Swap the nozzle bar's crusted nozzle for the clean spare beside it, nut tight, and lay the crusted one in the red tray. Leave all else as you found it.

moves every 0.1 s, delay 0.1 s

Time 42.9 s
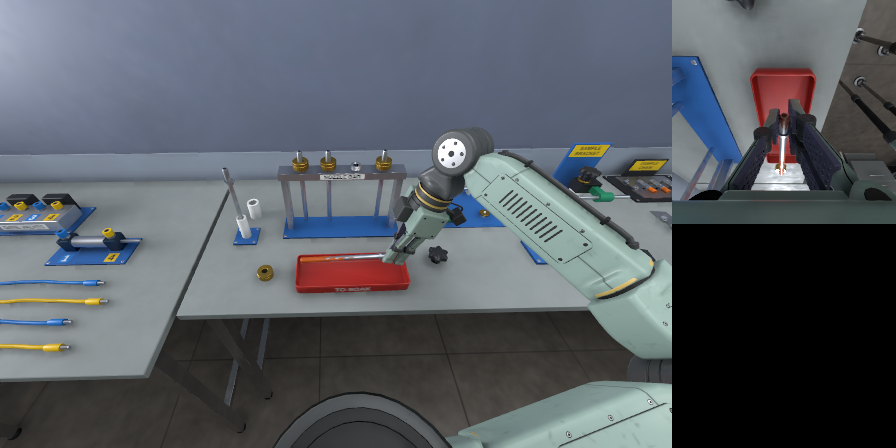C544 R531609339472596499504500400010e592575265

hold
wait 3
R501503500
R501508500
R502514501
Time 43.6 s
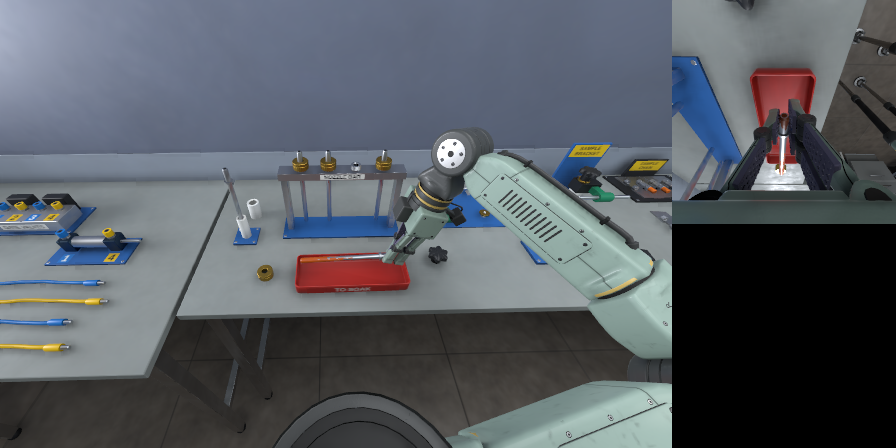C544 R531610339473596499504500400010e592575265

R502518501
R501517500
R501515500e501507497
R501512500e502503497
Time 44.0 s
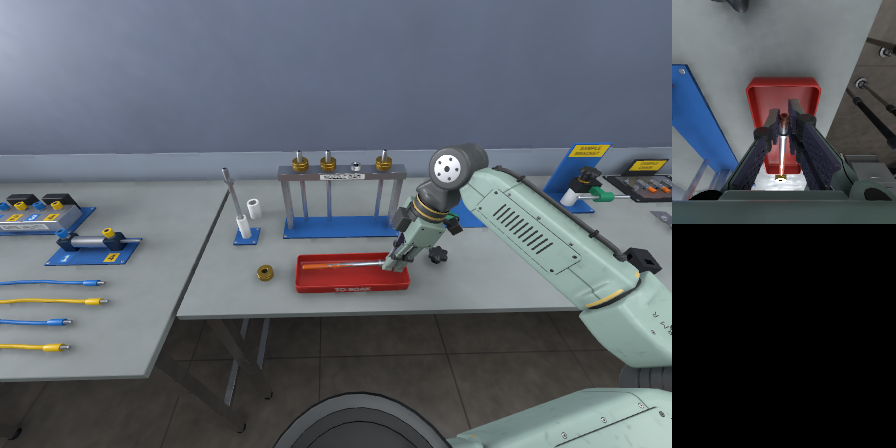C544 R531617339473596499504500400010e592580264

R500510500
R500506500
R500504500500500500519
hold
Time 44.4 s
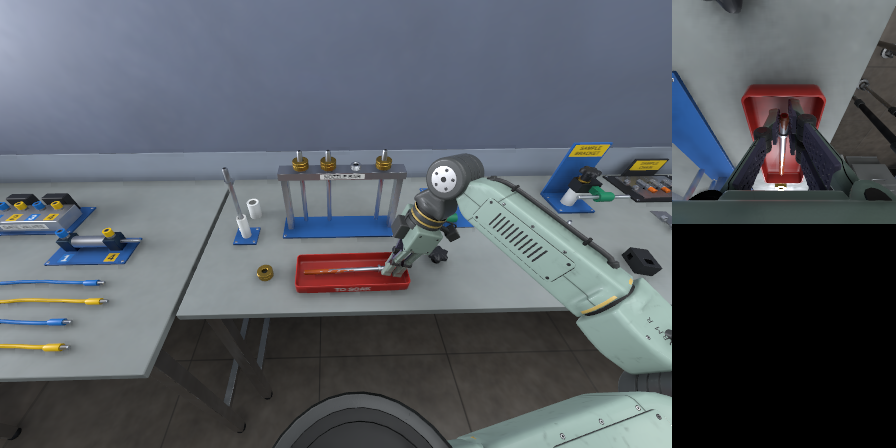C544 R531621339473596499504500400010e592581263

R500501500
hold
hold
hold
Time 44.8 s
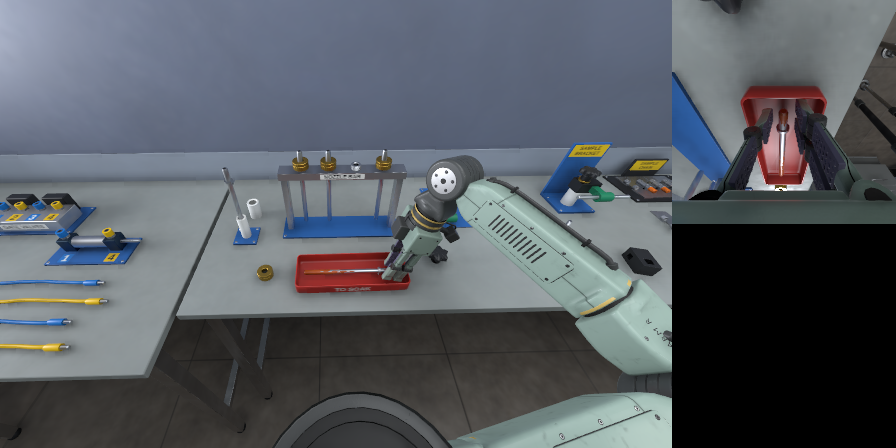C544 R532621339473596499504500400030e592581263

hold
hold
hold
hold
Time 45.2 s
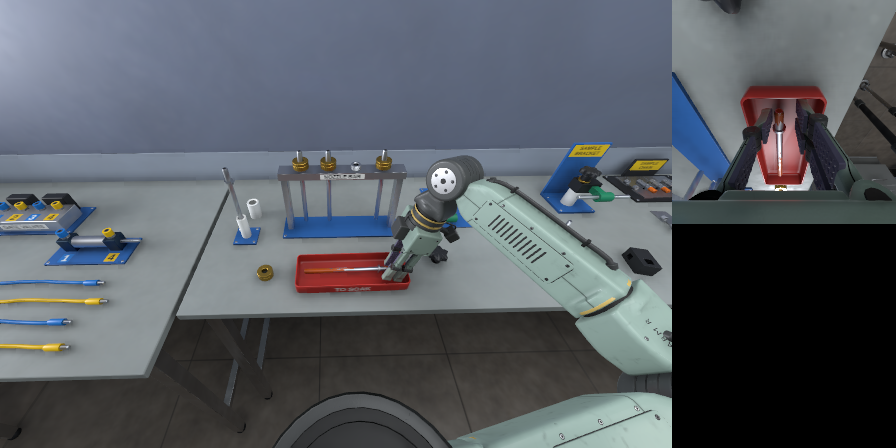C544 R532621339473596499504500400030e592581263

hold
R500494500
R499486500
R498475500501499500500
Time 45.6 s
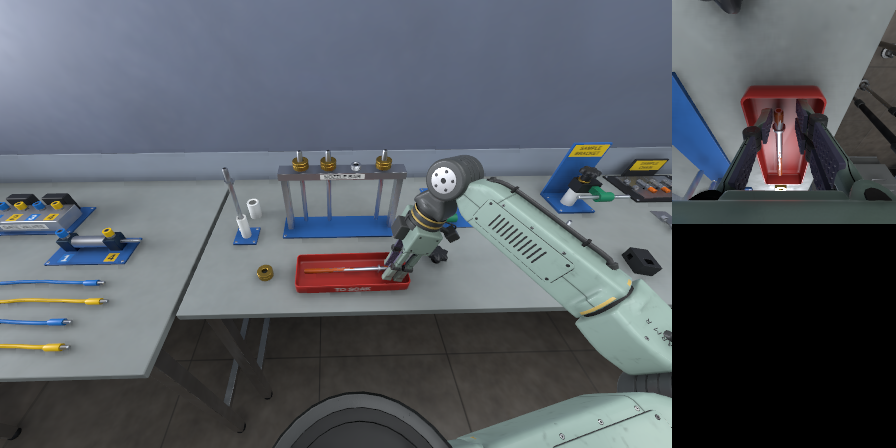C544 R532620339473596499504500400030e592581263

R495467501503497498515e499481504
R487468502507492496500e497478508
R478474503511488493500e496481511
R472480503514485492500e495485513
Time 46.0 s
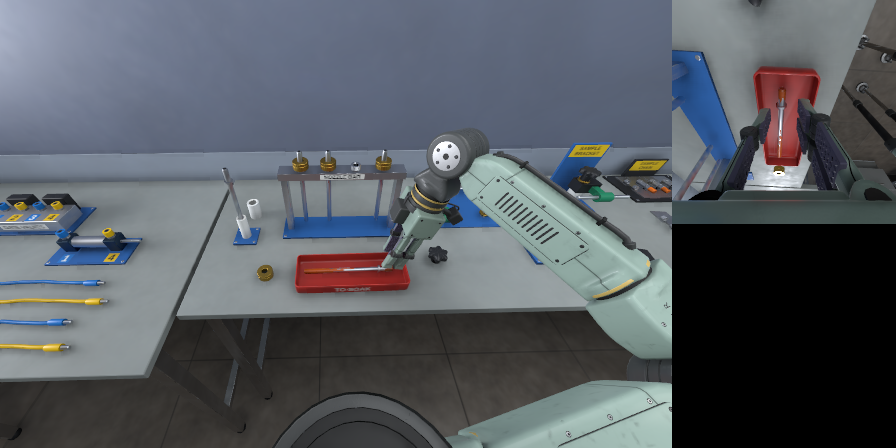C544 R529608340476597503510505401037e592574266

R468482504517482490500e495484513
R466484504518481490500e493484515
R466484505518481490500
R466483505518482490500
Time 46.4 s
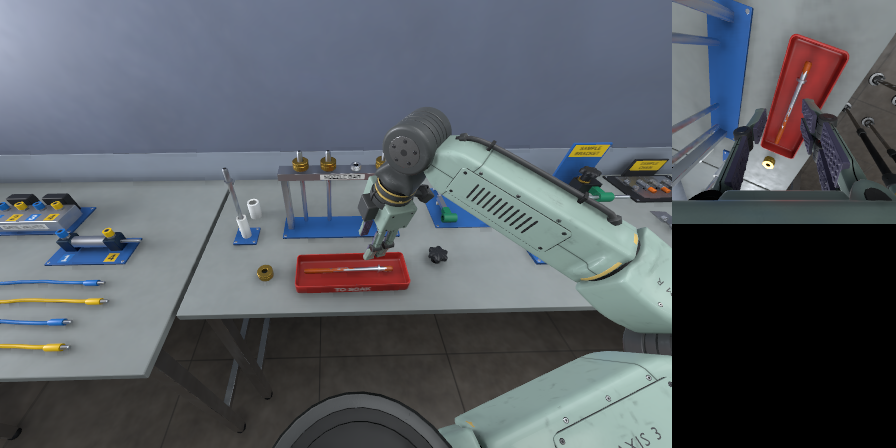C544 R515600341487597521536524410045e589567272

R465483505518481490500
R465483504518481490500e489483517
R466483504518481490500e488482516
R465483505518481490500e487482517
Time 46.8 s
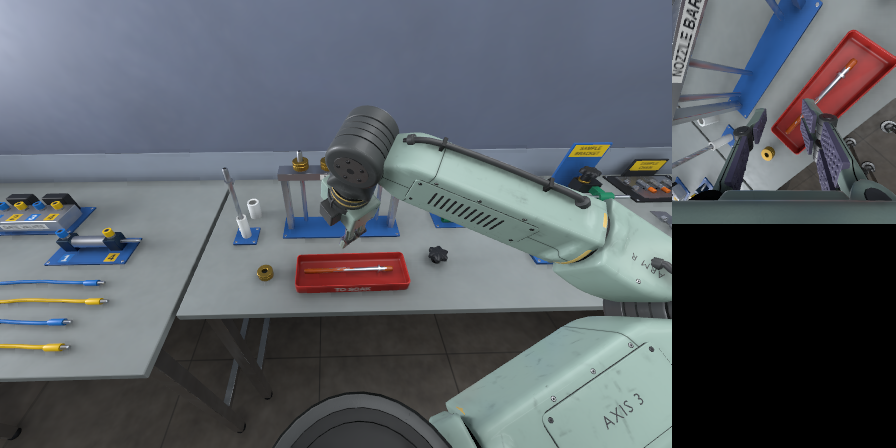C544 R501593343492590543563538432045e585560280

R465485507517482491500
R464486509518481490500
R465487510518481490500
R465487511518481490500
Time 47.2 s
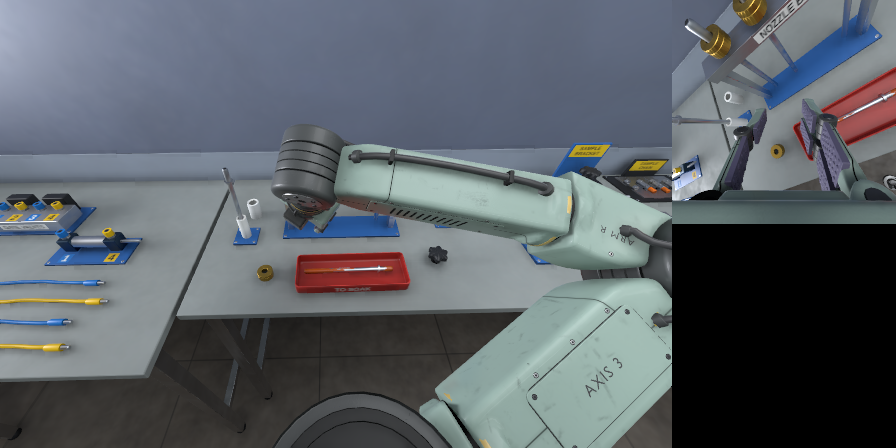C544 R485586346490577563584540464045e579553288

R465487511518481490500
R465488511518481490500e484488513
R464488511518481490500e485491514
R465488511518482490500e487507521
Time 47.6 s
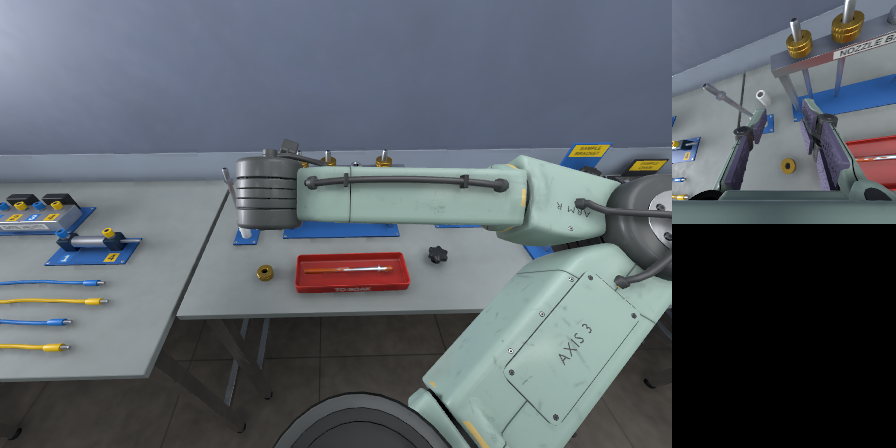C544 R470581351481560578595531500045e572547295

R464487511518481490500e487513523
R466488511517482490500e489506516
R468489509516483491500
R476492507512487494500
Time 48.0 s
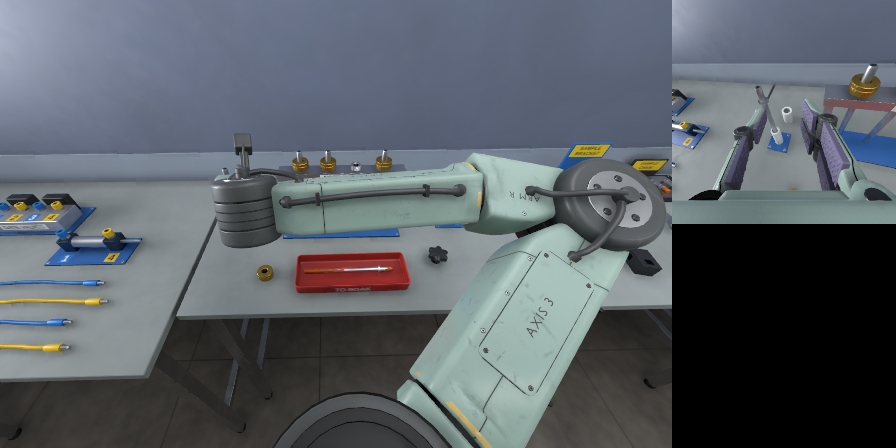C544 R455575356467543584594512531045e565549303

R485494505508491496500
R494498503504496498500
R498499501
R500500500
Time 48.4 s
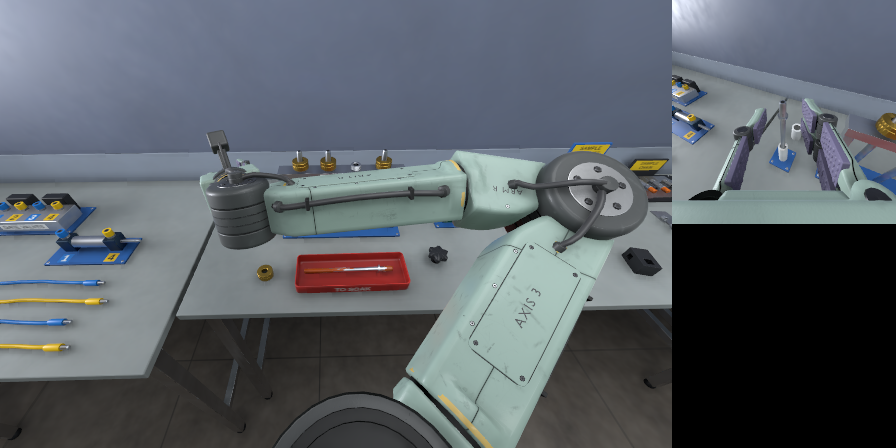C544 R447573358458534584589500545045e563549305

hold
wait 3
R498501503500500500491
R496503507
R493506512
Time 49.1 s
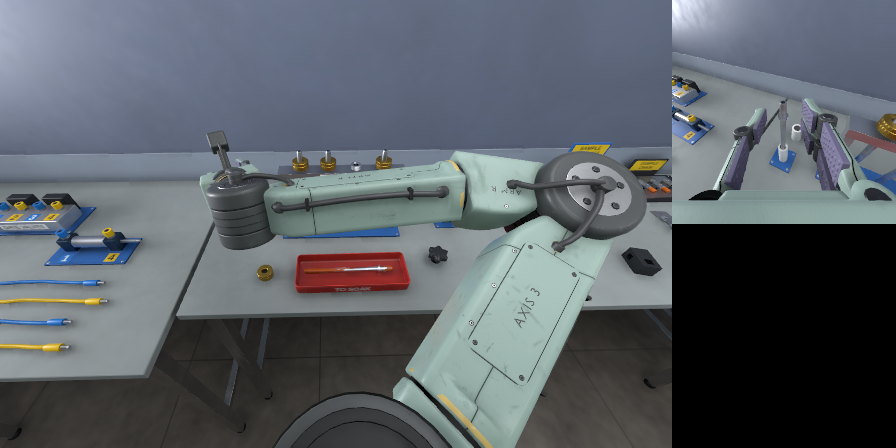C544 R447573358458534584589500545043e563549306

R491508516
R491507516
R492506515
R494504510
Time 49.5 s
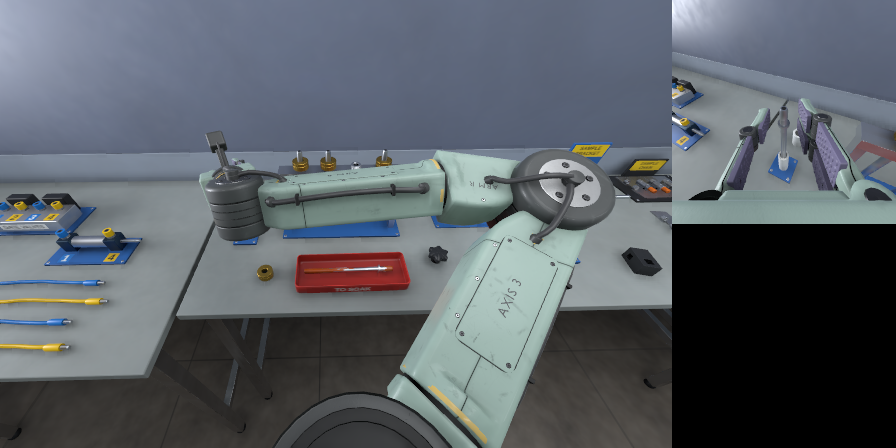C544 R443576364458534584589500545036e560551310

R497502506
R499501502
hold
hold
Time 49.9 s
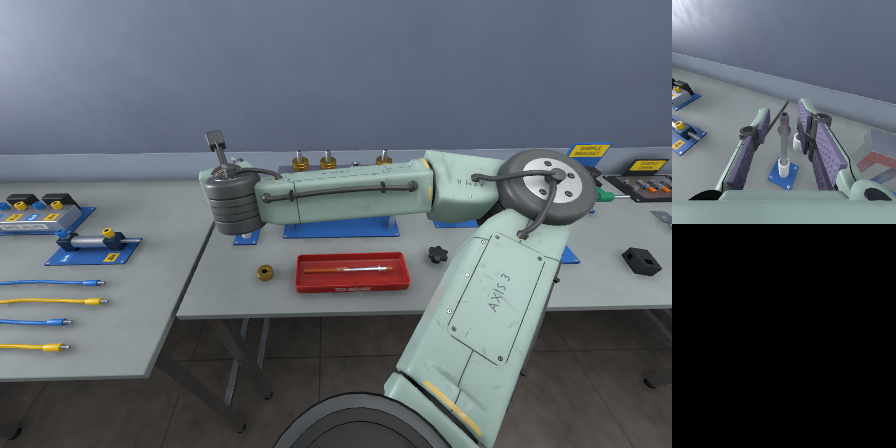C544 R442577367458534584589500545036e558552312

R500500500500500500464
hold
R500500501
hold
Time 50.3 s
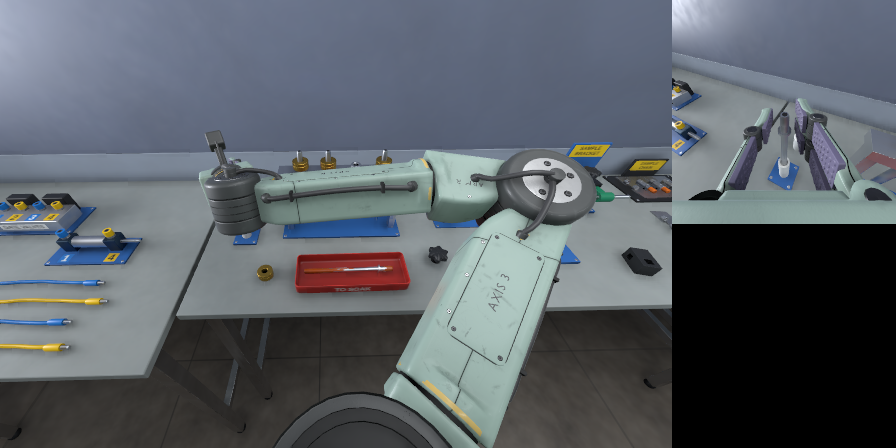C544 R442577367458534584589500545025e558552312

hold
hold
hold
hold
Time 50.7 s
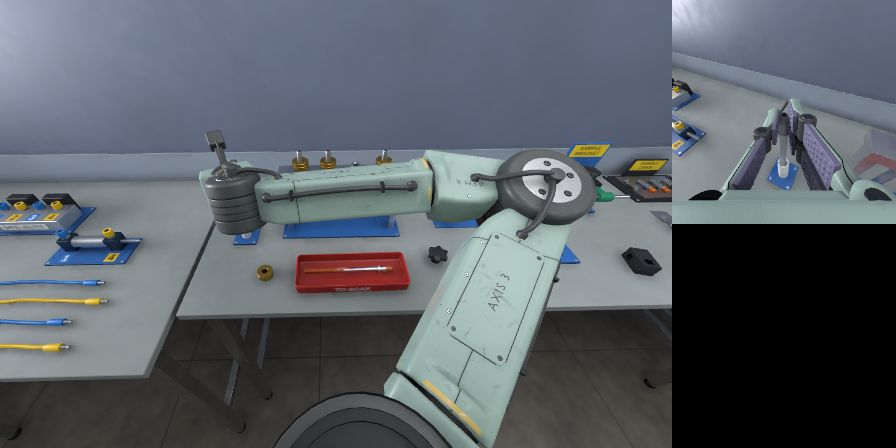C544 R442577368458534584589500545011e558552312

hold
hold
hold
hold
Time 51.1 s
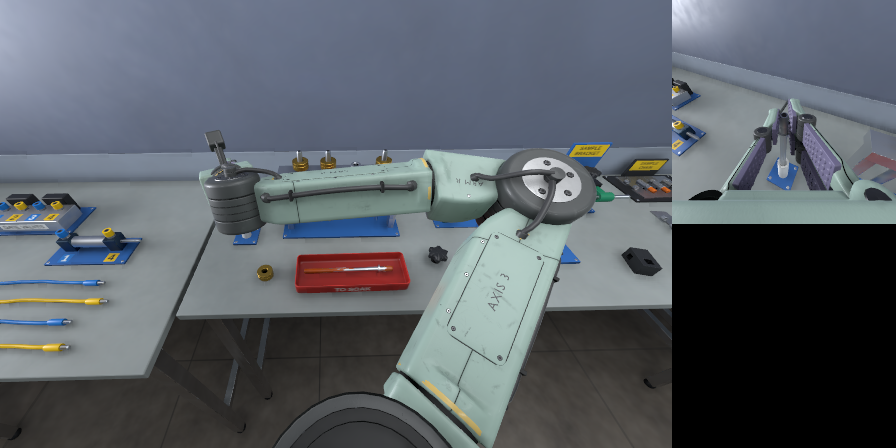C544 R442577368458534584589499545010e558552312

R500495499
R500488499
R499477500e500495498
R499469500e500502501
R500466500e499500501
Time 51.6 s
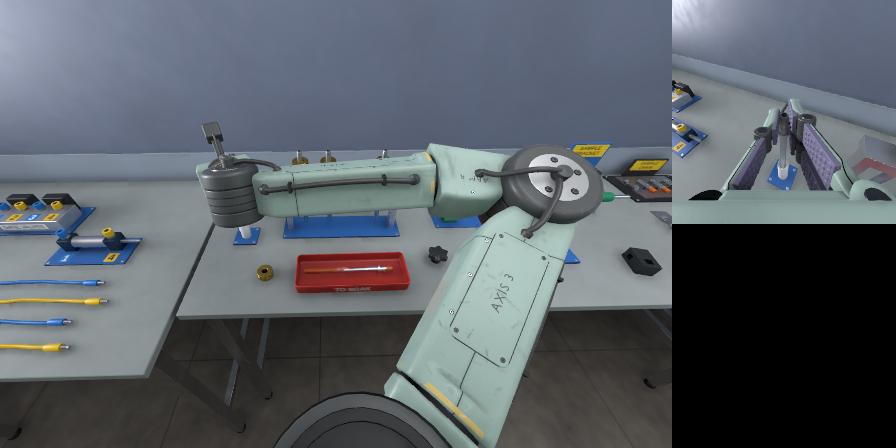C544 R442572368458534584589499545010e558550311

R501466500
R504468498500501501500e500494497
R509470496500503501500e501504501
R519470492500505500500e505499495
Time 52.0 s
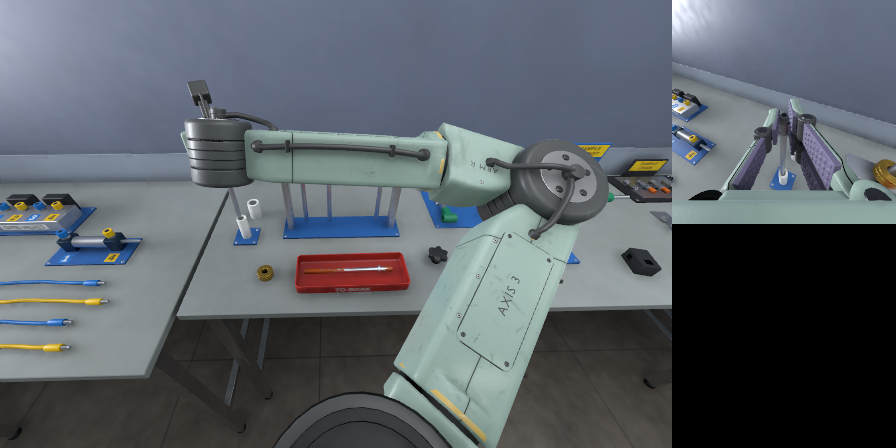C544 R442557367458535584589500545010e558548310

R529468488501508500500
R536467485501510500500
R539468485500510500500e513494484
R543472489500510500500e513506490
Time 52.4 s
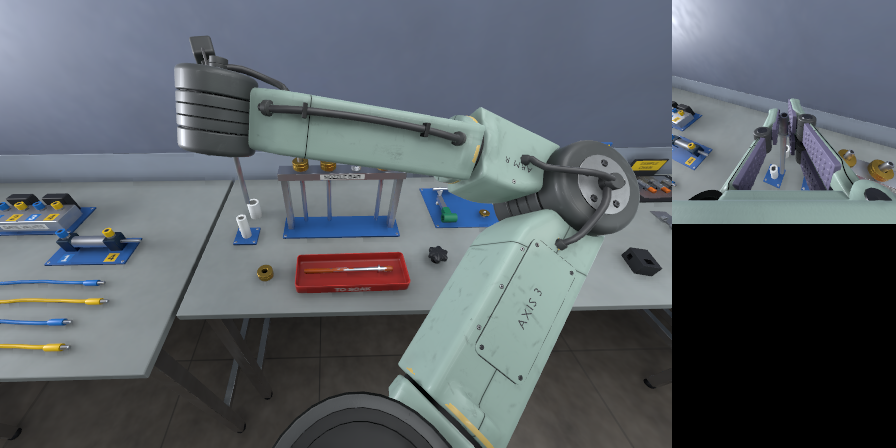C544 R454544362467534588594500535010e562545305

R547477496500511500500
R550482503500512500500
R552484506500511500500
R554486509501511500500
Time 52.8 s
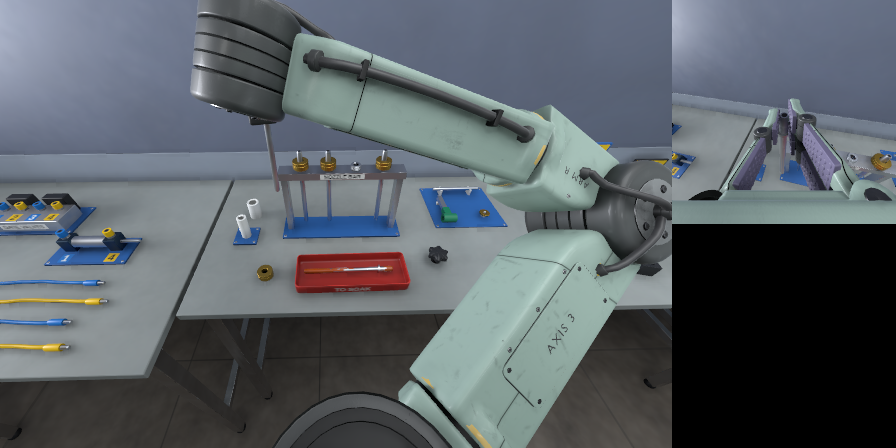C544 R473533360481535592598500521010e569547299

R554487509500511500500
R551487508500511500500
R547488508500510500500
R536491506501508500500
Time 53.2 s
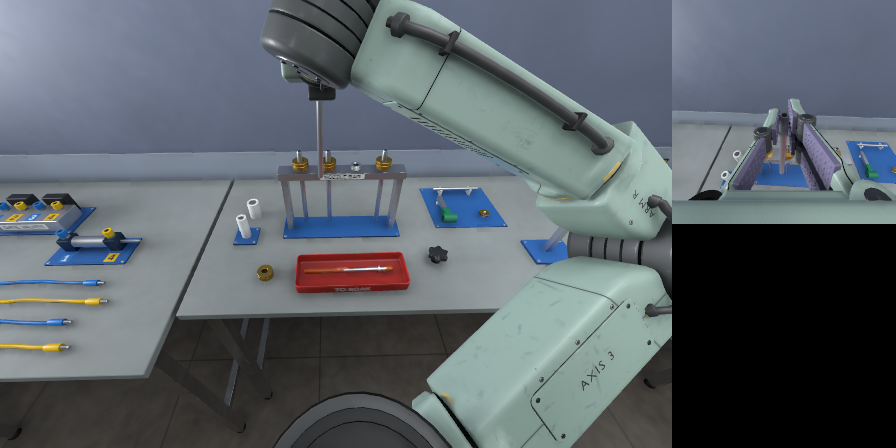C544 R496528363495535594600500505010e576550290

R523495503500505500500
R511497502
hold
hold
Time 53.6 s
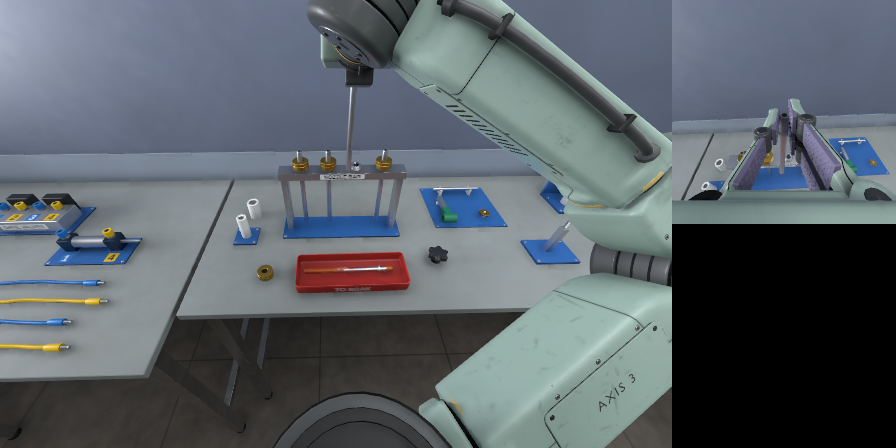C544 R507525365502535594600500497010e579551285

hold
hold
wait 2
R502500503
R504500508
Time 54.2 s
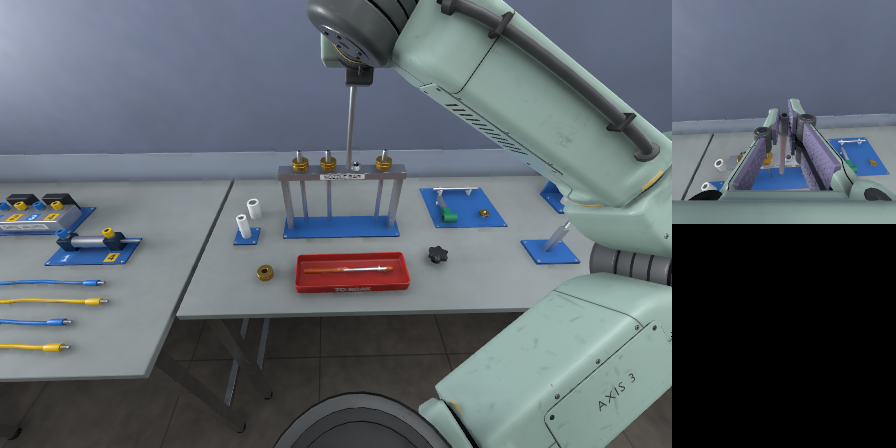C544 R507525365502535594600500497010e579551285

R507500516
R509500521
R509502520501500500500
R508504516
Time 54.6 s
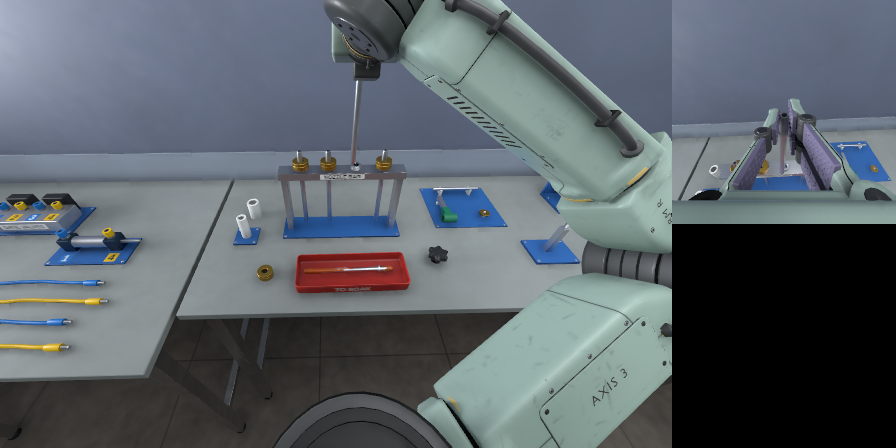C544 R510525373502535594600500497010e579553287

R505507510
R502510504e502504498
R501511501
R500511500
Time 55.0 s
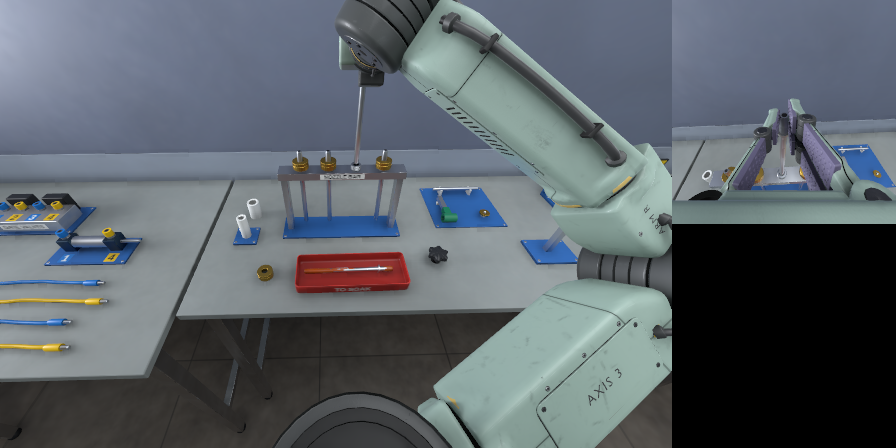C544 R512529376503534594600500497010e580556287

R500509500
R500506500
hold
hold
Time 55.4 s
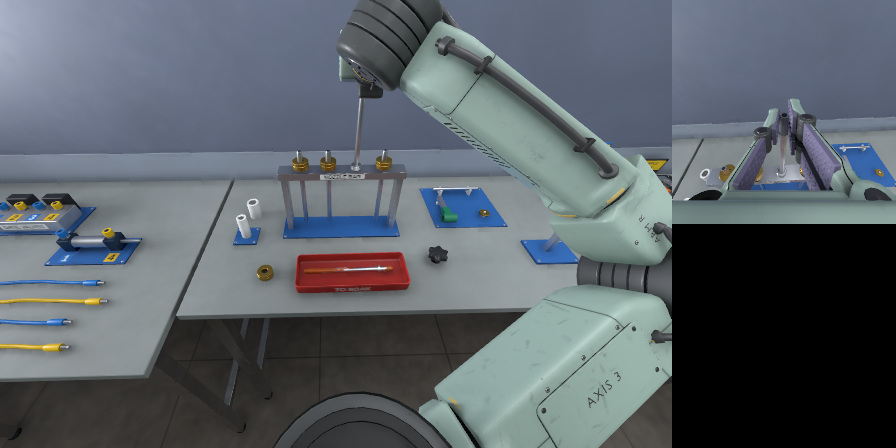C544 R512532376502534594600500497010e581558287

hold
R500504500
R499510500
R499520500
R499527500
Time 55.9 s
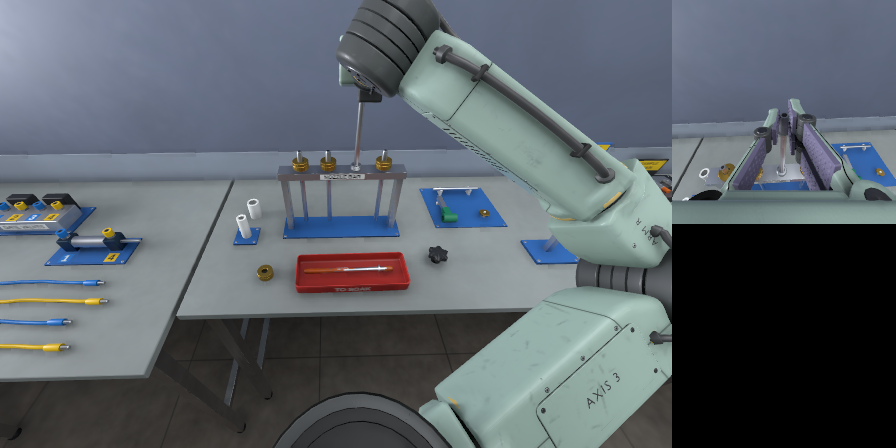C544 R512534376502534594600500497010e581559287

R499531500
R499533500
R499534500499500500500
R499533500
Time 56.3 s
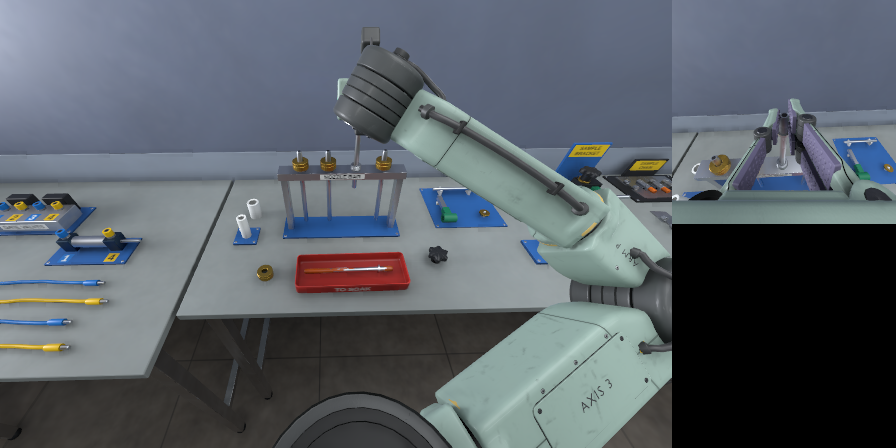C544 R512547376503534594600500497010e584567286

R499532501
R499533501
R499531500
R499526499
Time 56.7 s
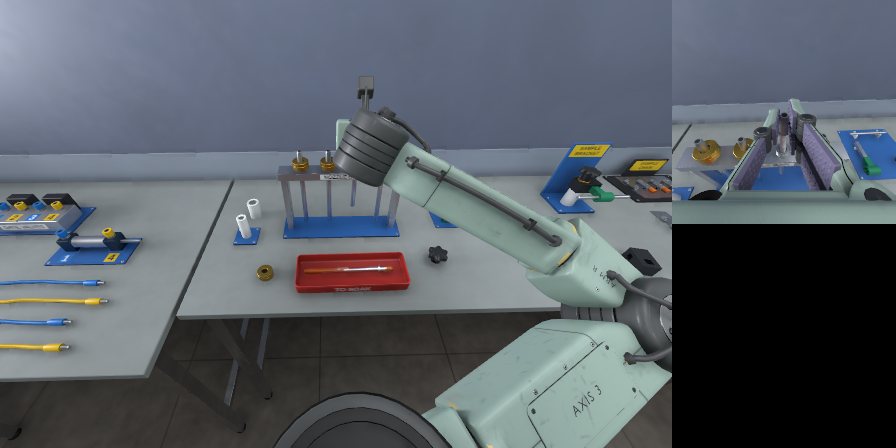C544 R511561377503534594600500497010e585576284

R499520500
R499515500
R499509500
R500504500500500500521
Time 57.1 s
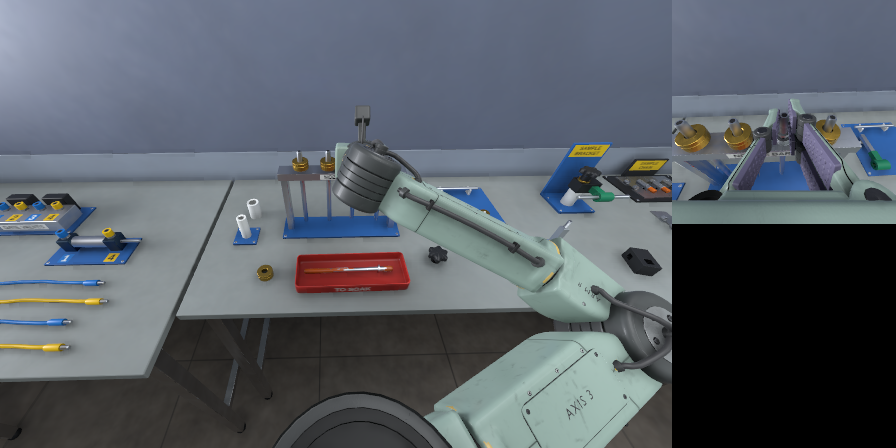C544 R511570377503534594600500497010e586581283

hold
R500501500
hold
hold
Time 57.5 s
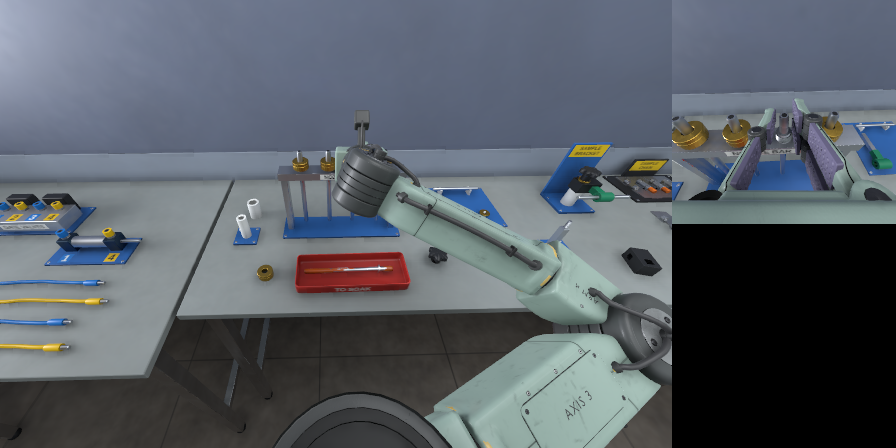C544 R511571377503534594600500497025e586582283

hold
hold
hold
R500498494
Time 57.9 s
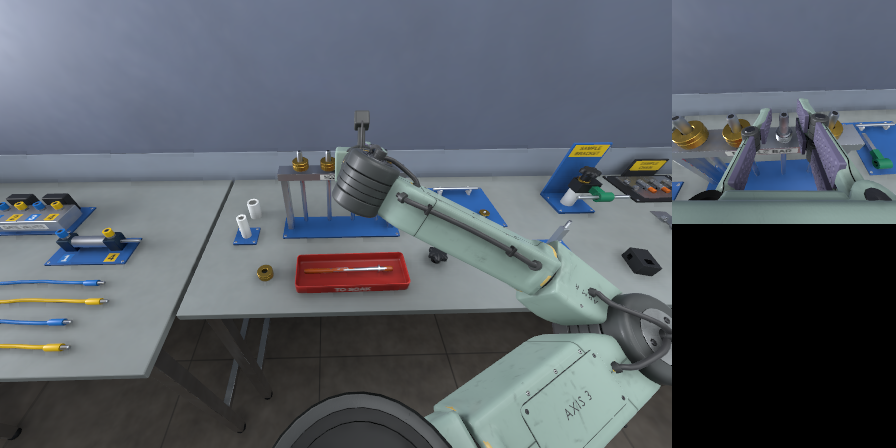C544 R511572377503534594600500497032e586582283

R499495486
R497492476499500500500
R493492468496500501528
R484498465490500501500
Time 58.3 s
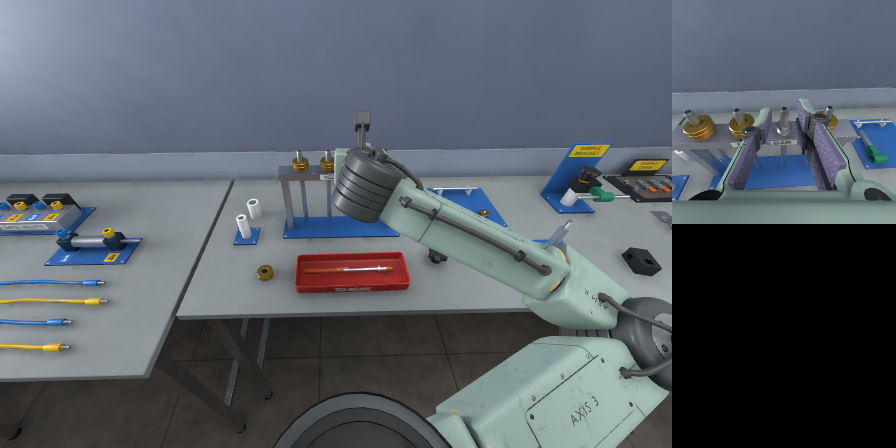C544 R510570371503535594600500497032e587580281

R473505465484500500500e489465519
R464512467478500500500
R459517468474500500500e473452534
R457520469472500501500e469450530
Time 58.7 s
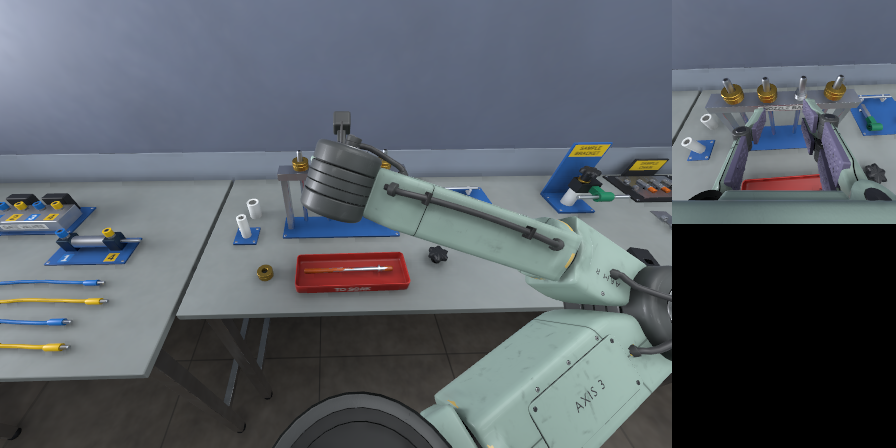C544 R500571356502554584600500497051e583568288

R458523472472500501500e466464532
R458530478471500501500e464483538
R461535485472500501500e465497538
R462540489472500501500
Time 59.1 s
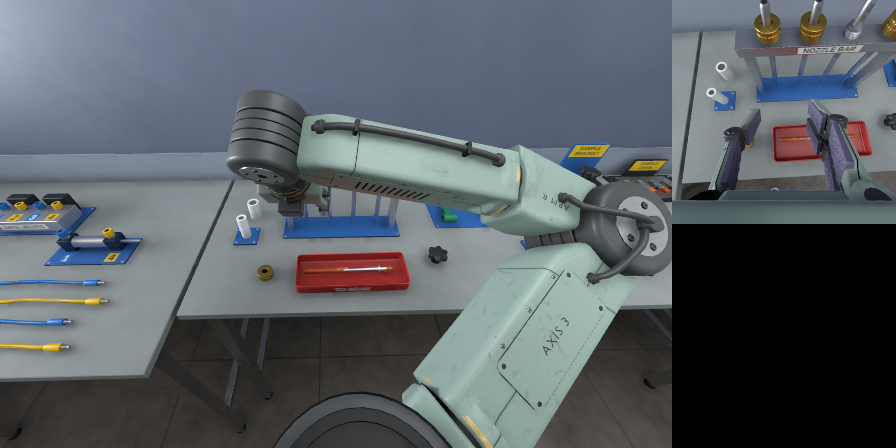C544 R482581345502583556600500497059e569553302

R464541491473499501500e467511533
R465540492474499501500e470503525
R468536493476500501500e471505522
R476527494482500501500e478511518
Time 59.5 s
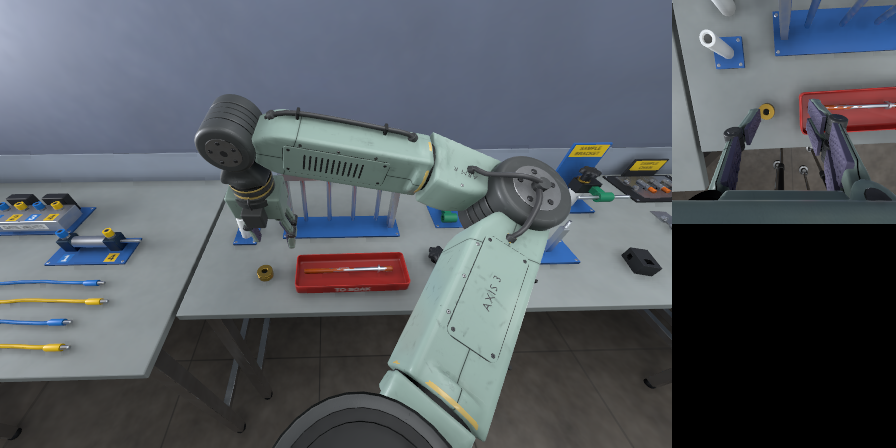C544 R467599340501598519600500497060e554555316

R484518496488500501500
R493508498
hold
hold
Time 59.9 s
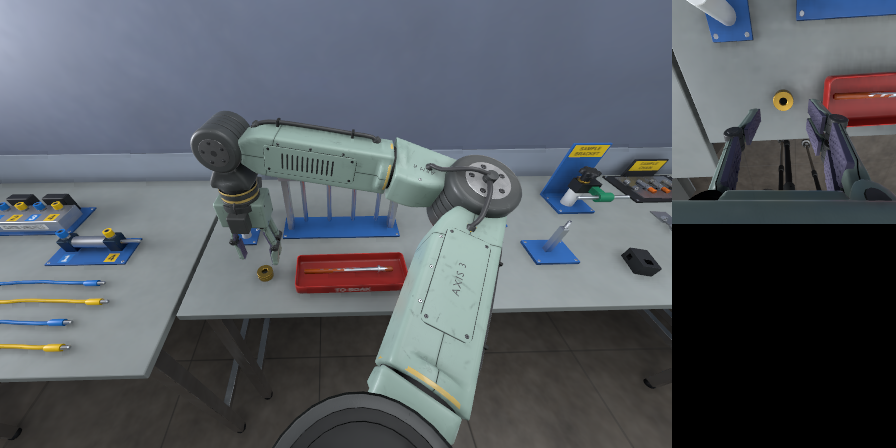C544 R459608338501600500600499497060e547559322

hold
hold
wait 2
R500504500500500500487
R499509501
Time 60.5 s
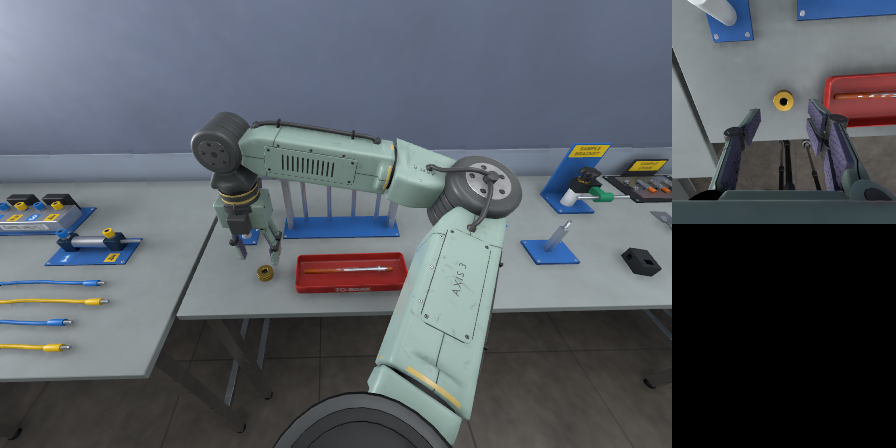C544 R459608339500600500600500497060e547559322

R499516501
R500521500
R500523500e502510501
R500523501e501509501
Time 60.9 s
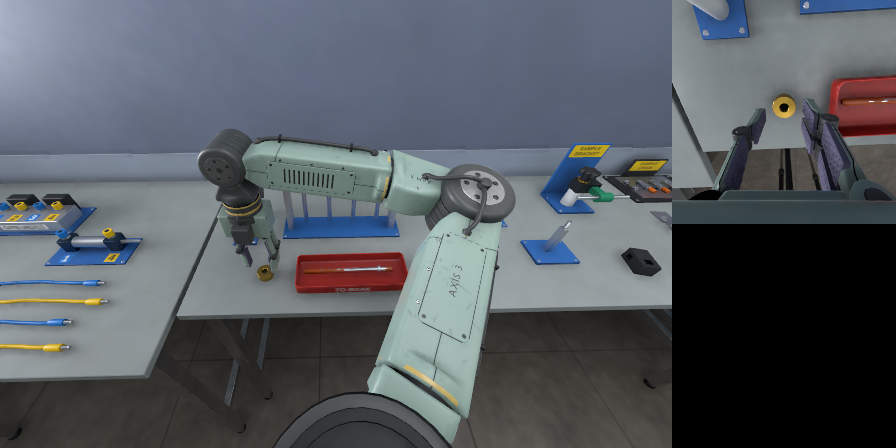C544 R459615339500600500600500497046e547563323

R500520500e501509501
R500515500e500508501
R500510500e501503500
R500505500e501502500
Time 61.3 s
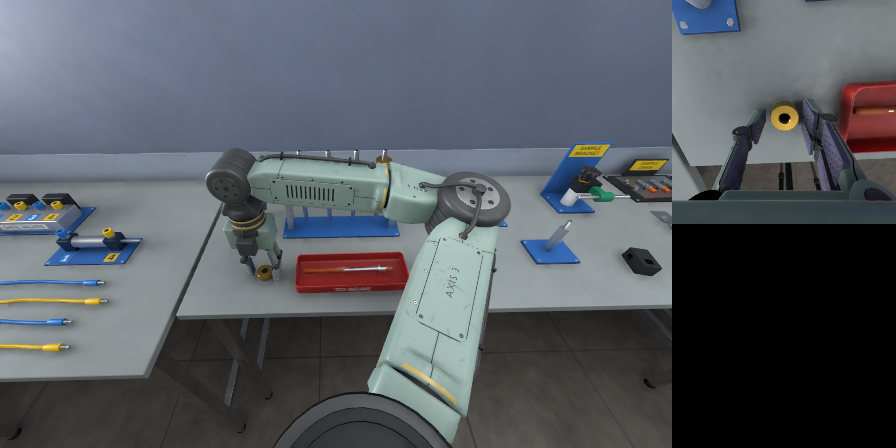C544 R459623339500600500600500497047e548567323

R500502500
hold
hold
R500500500500500500460
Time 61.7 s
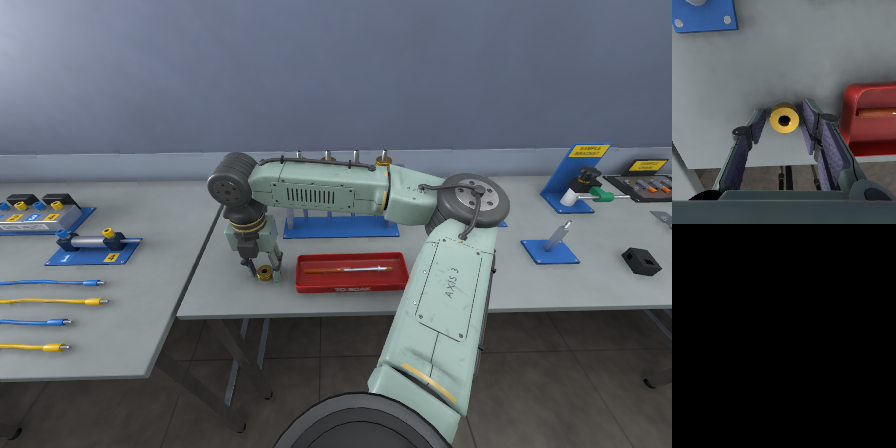C544 R459624339500600500600500497047e548567323

R500500500500500500460
R500500500500500500460
R500500500500500500460
hold
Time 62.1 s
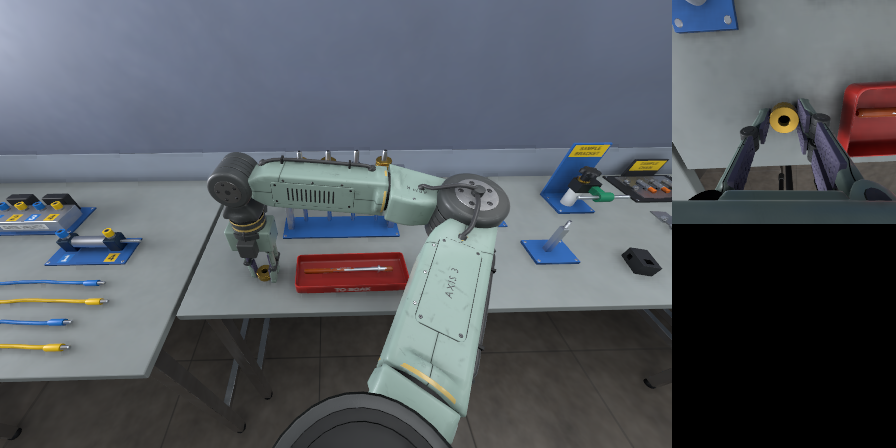C544 R459624339500600500600500497033e548567323

hold
hold
hold
hold
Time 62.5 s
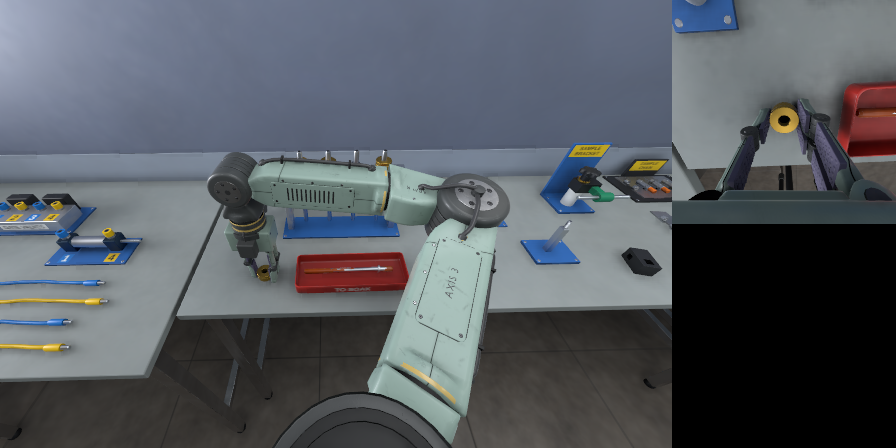C544 R459624339500600500600500497033e548567323

hold
R500494500
R500487500
R500475500500499500500
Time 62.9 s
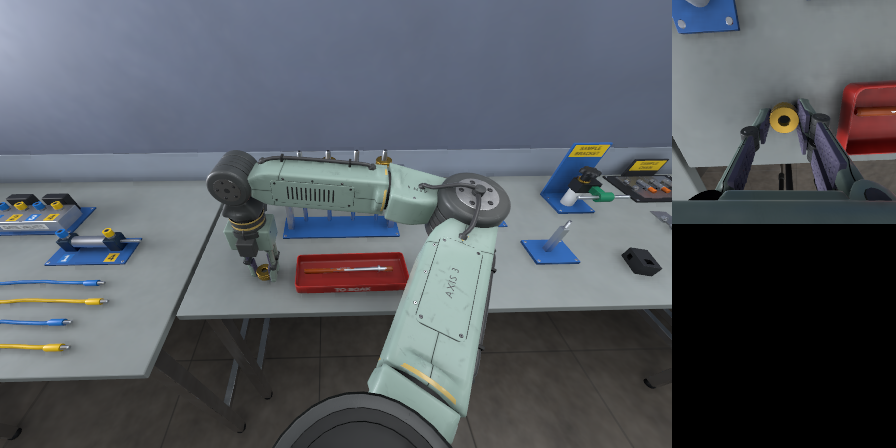C544 R459622339500600500600500497033e548567323

R500464500500498500500e499482497
R500455500500496500500e495477497
R501450500500495500500e496477496
R503448501499493500500e495478496
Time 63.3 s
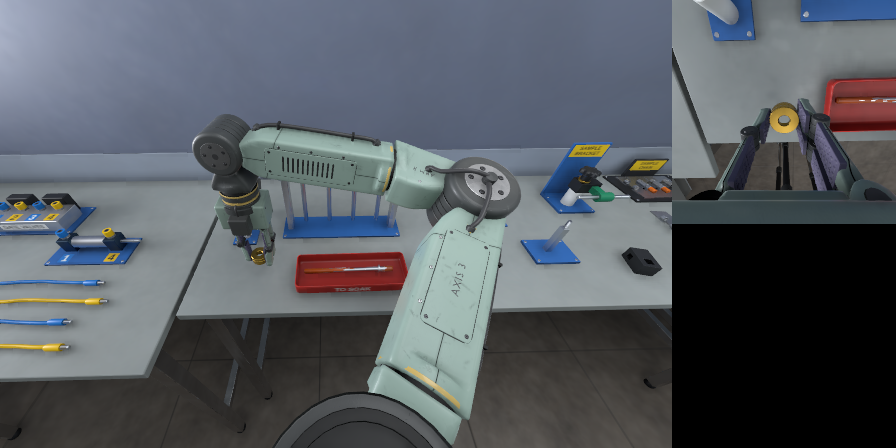C544 R459606339500600500600500501033e547560322

R507449504499492500500e497480495
R516454510500492500500e503484493
R526460515500493500500e510486489
R533463518500493500500e516479481
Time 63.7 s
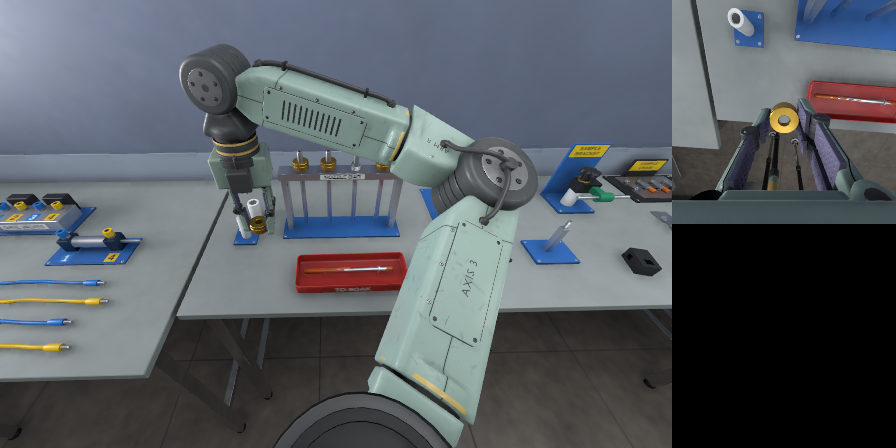C544 R464585342500600500599500512033e547552320

R536467520500493499500e515480481
R537467521500493499500e512488486
R538469522500493499500e509494490
R538474525500492499500e508490488
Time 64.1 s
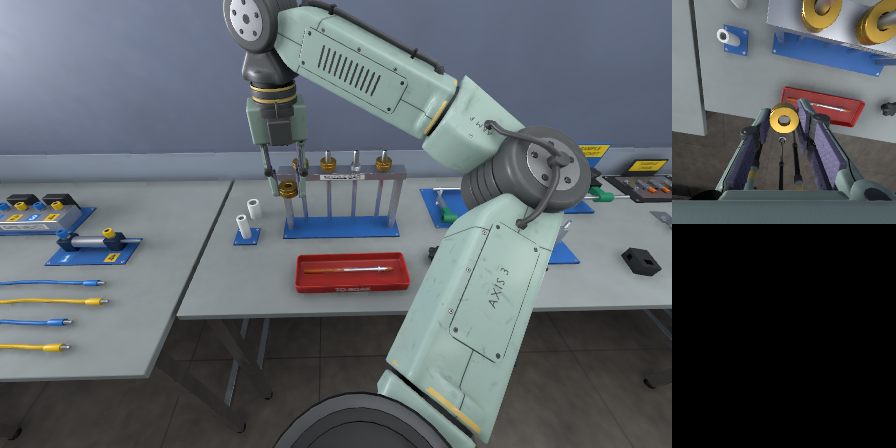C544 R479570350500600499597501523033e553545313

R538480529501492500500e507486487
R538488533501493500500e504493493
R539495537501493499500e501502500
R537499538500493499500e498504503
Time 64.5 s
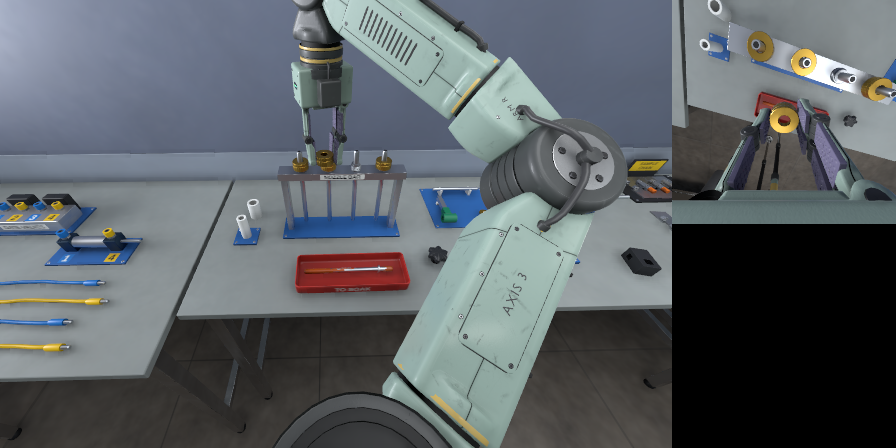C544 R496563363499600499594501534033e555541308

R535501536500493499500e496501504
R527503528501495500500e497501503
R518506519501496499500
R509509511501498499500
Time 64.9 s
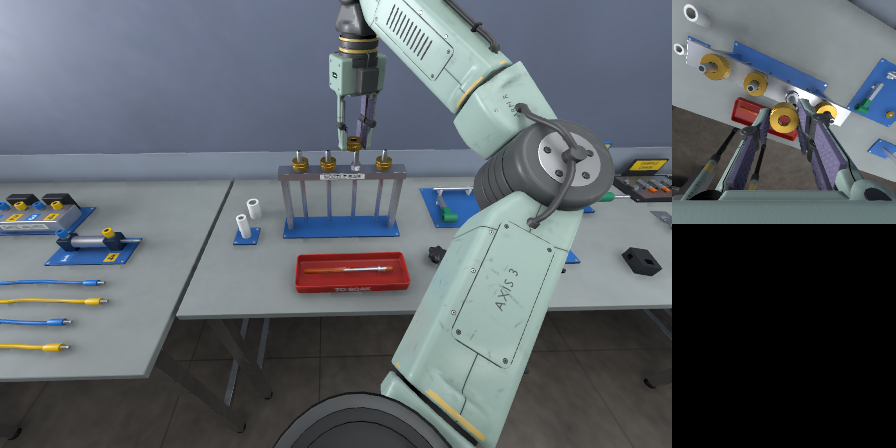C544 R509563377499600499591501542033e554542310

R502512504
R500514500
R500516500
R500517500
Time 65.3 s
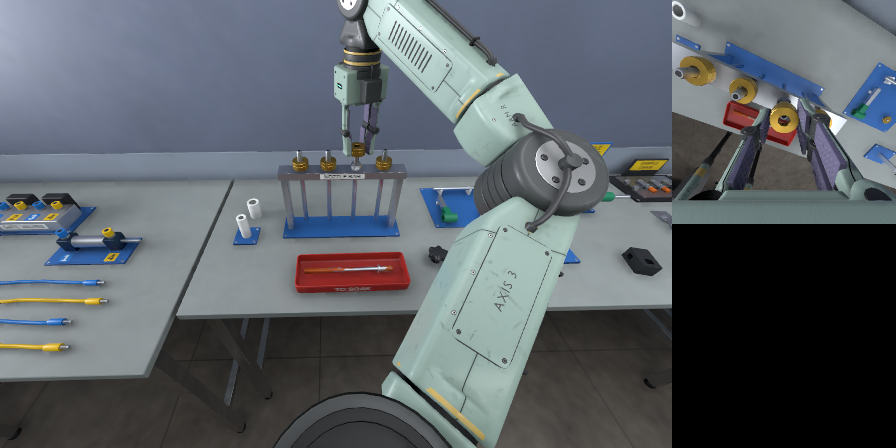C544 R511568379500600500590500543033e555545310

R500517500e507507498
R500512500
R500508500
hold
